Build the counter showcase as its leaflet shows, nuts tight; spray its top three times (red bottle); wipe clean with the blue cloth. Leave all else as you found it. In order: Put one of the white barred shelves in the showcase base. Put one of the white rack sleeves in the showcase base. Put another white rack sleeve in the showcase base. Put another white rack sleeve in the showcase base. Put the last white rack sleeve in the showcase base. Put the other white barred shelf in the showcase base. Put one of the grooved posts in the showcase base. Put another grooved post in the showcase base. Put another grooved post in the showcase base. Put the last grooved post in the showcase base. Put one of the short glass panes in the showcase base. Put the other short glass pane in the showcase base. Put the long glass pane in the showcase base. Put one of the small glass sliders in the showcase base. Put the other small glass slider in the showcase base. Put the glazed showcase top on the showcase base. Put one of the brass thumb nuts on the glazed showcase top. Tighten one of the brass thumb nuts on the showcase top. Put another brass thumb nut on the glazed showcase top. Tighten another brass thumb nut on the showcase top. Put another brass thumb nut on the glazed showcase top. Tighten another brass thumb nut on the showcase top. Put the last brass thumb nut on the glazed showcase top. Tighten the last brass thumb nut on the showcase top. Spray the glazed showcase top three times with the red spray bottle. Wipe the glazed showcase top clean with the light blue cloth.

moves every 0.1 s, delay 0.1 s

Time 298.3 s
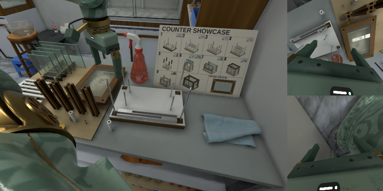C546 R526723166501600500410501543110e512601143 L468566346500600500429499570110e407494311

hold
R500499500
R500498500
R500496500e500496500 Le500498503
R500493500e500494500 L500500500e499496504
R500491500e499492499 Le500495505
R500489500e499491498 L500501499e500494505
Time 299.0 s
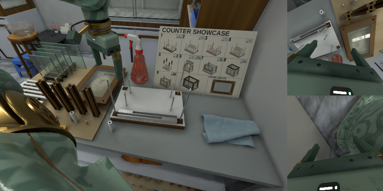C546 R527723167501600500410501543110e512601143 L469568346500600500429499570110e407495313

R501487501e498489498 L500501500e499493505
R500486500e498487498 Le499493506
R500484500e498485498 Le499492507
R500483500e498484498 Le500491508
R500482500e498483498 Le500491508
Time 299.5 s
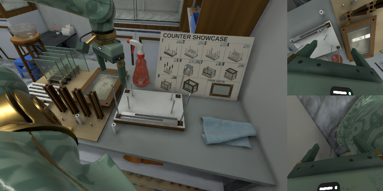C546 R530723170501600500410501543110e513601144 L471576349500600500429500570110e409498319

R499481500e498482497 Le500491508
R500479500e498481496 Le500491508
R500478500e498480496 L499500500e500491507
R500478500e498480496 Le501491507
R500478500e498480496 L500500499e501491507
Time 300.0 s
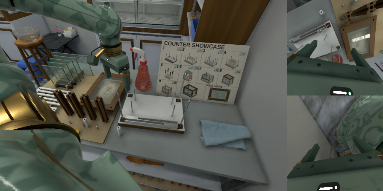C546 R532722173501600500410501543110e515601145 L474587352500600500429500570110e412504326

R500478500e497480496 L500500499e501492507
R499478499e497480497 Le502492507
R499479500e498480497 Le502491507
R500480500e499481498 Le503491506
R500480500e499481498 Le503491506
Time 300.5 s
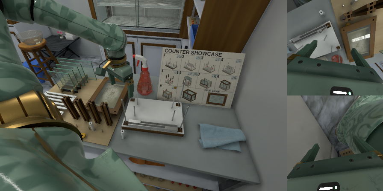C546 R535722175501600500410501543110e516602146 L476599354500600500429500570110e416510332

R500481500e499481499 L500499500e503490506
R500482500e500482500 Le504490506
R500484500e501483501 Le504490506
R500485499e501484501 L500499500501500500500e505490505
R500487500e500487500 Le504491504
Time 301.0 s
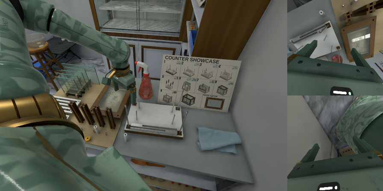C546 R536723177501600500410501543110e518604148 L478609356500600500428500570110e419516337

R500489500e499489499 L499499500e503494503
R500490499e499491499 L500499500500500500500e502495502
R500492499e499493499 Le502496502
R500495500e500495499 L500499500
R500497500e500497500 L500498500
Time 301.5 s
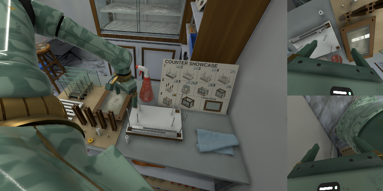C546 R537723177501600500410501543110e519604149 L479616357499600500428499570110e423518340

hold
hold
hold
hold
L499499500
L496497502500498500500
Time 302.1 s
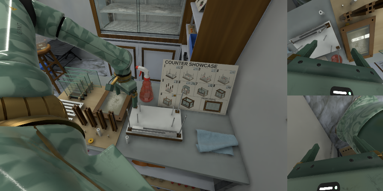C546 R537724177501600500410501543110e519605149 L479616357500600500428499570110e422519340

L494495503501496500500
L491494504501494501500
L489493505501492501500
L488492506501491501500e488500493
L486492505501490501500e486502492
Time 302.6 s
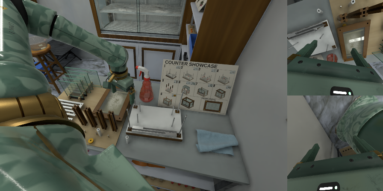C546 R537723177501600500410501543110e519605149 L473612360499600502420498560110e417518337

L485492504501489501500e484503491
L485492503501488500500e484504490
L485493502500487500500e484505490
L487494500500486500500e485508491
L489495498499486499500e485511491
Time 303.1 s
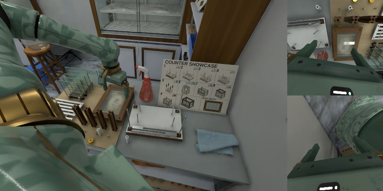C546 R537723177501600500410501543110e519604149 L466608361498600503409497542110e410520332

L492496497498487499500e486513492
L495497496498488499500e488516494
L498499495498489499500e489519495
L501499495498490499500e491519496
L505499494497491499500e495518499
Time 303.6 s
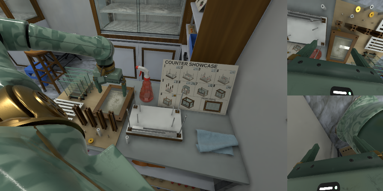C546 R537723177501600500410501543110e519604149 L463607359501600499402501519110e402528328

L508499494497492499500e498517501
L510498495498493499500e499517502
L512497496498494499500e503517505
L513496496499495500500e505513507
L513496497499496500500e506511507
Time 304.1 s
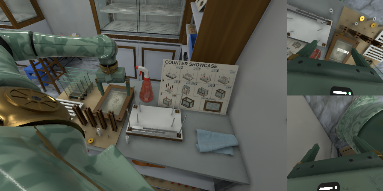C546 R537723177501600500410501543110e519604149 L468606357503600495400504505110e402537329

L513494498500497500500e508510507
L513493499501498501500e508509507
L512493499501499501500e507507507
L510493500501499501500e507505507
Re501500500 L509493501502499502500e508501506
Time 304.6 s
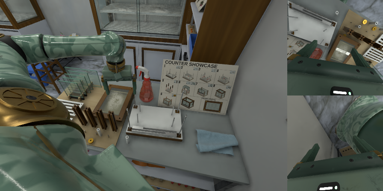C546 R537724177501600500410501543110e519605149 L475603356502600496400502501110e405543332

L508493502502499502500
L507492502502499501500
L505494501502499501500
L504496500
L502497500
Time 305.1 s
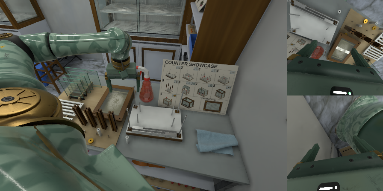C546 R537724177501600500410501543110e519605149 L479600357500600500400500498110e410543336

L501498501
hold
hold
hold
B499501504
B496506517
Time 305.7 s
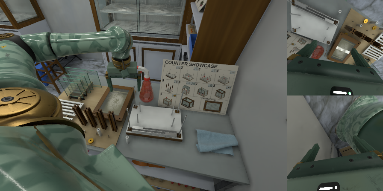C546 R537724177501600500410501543110e519605149 L479599357500600500400500498110e409543335

B492511535
B488515549
B486518557
B485519560
B486517557
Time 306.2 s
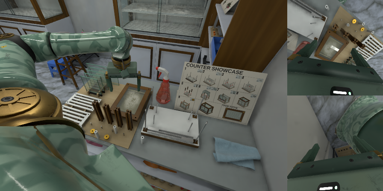C546 R537724177501600500410501543110e520605149 L479599357500600500400500498110e406543334

B489514547
B493510531
B497505513
hold
hold
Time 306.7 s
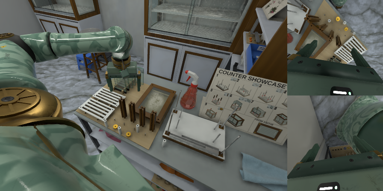C546 R538723177501600500410501543110e520605149 L479599357500600500400500498110e410543336

hold
hold
hold
hold
hold
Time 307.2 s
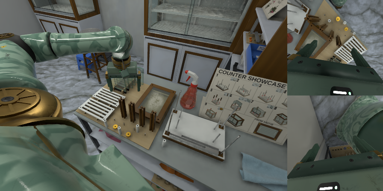C546 R537724177501600500410501543110e519605149 L479599357500600500400500498110e410543336

hold
hold
L489507504500510500500
L478514509500522500500
L470519513500529499500
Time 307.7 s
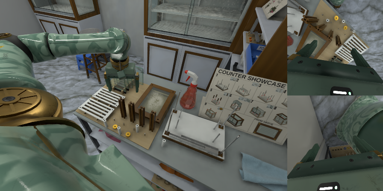C546 R537724177501600500410501543110e519605149 L475601358500600500400500510110e408543335

L465522515500534499500
L463524515500536500500
L463524515500537500500
L463523516501537500500
L462523516501537500500
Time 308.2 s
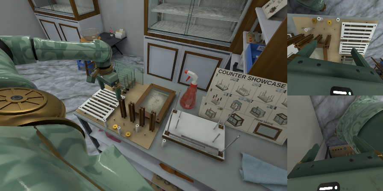C546 R537724177501600500410501543110e519605149 L457614367500600499427501569110e400540328

L462524515500537500500
L463524515500537500500
L464523515501537500500
L463523515501537500500
L463523516501537500500
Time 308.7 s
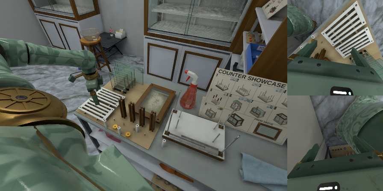C546 R537724177501600500410501543110e519605149 L436628376500600499490501599110e398538325

L464524515500536500500
L468527514500533500500
L474528512501527500500
L485526507501516501500
L495520502501506501500
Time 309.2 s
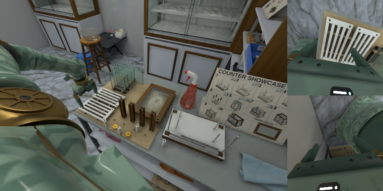C546 R537724177501600500410501543110e519605149 L419643383500600499547500589110e401543328

L500511499
L501503500
hold
hold
L503509500500500499500
L504519500500499499500
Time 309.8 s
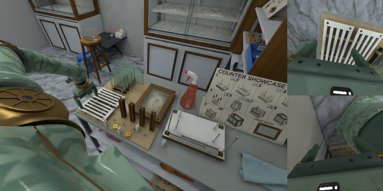C546 R537724177501600500410501543110e519605149 L419647383500600500549500587110e403546330

L503524500
L501523500
L501519500
L500513500
L500506499
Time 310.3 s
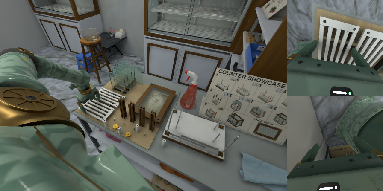C546 R537724177501600500410501543110e519605149 L420659383501600500548500588110e408553334

hold
hold
L500499500500500500487
hold
hold
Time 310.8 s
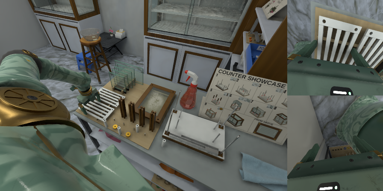C546 R537724177501600500410501543110e519605149 L420660383501600500548500588103e409554334

L500500500
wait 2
L500487500
L500474500
L500462499
L501455499
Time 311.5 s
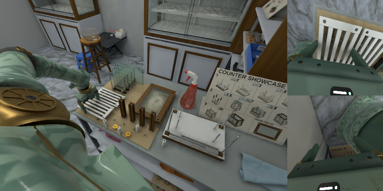C546 R537724177501600500410501543110e519605149 L420655383500600500548500588103e406550332

L501452499499500499500
L500452500
L500453500
L501456500
L501466500
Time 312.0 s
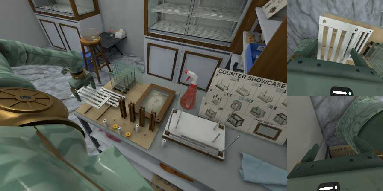C546 R537724177501600500410501543110e519605149 L420629383500600500548500588103e397538324

L500477500
L501488500
hold
hold
hold
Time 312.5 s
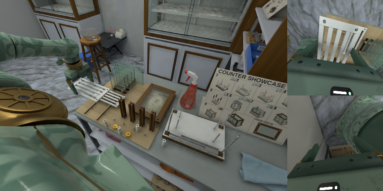C546 R537724177501600500410501543110e519605149 L420618383501600500548500588103e395535322

B501499495
B504496482
B507493464
B509490450
B511488443
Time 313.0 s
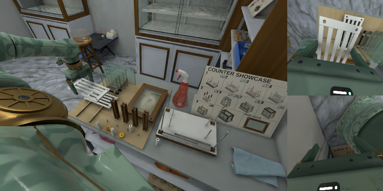C546 R538724177501600500410501543110e520605149 L420618383501600500548500588103e393535320

B511488444
B509490453
B506493467
B503497485
L498499499500499499500
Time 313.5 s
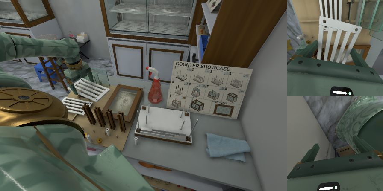C546 R537724177501600500410501543110e519605149 L420618383500600500548500588103e394535321

hold
hold
L501499500
hold
hold
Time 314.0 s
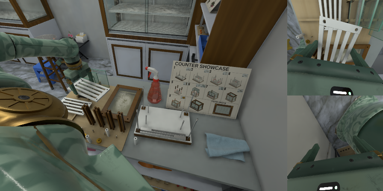C546 R537724177501600500410501543110e519605149 L420618383501600500548500588103e395535322

L511493497500499500500
L524488494500498500500
L538489491500497500500
L549493489500496500500
L552495488499496500500
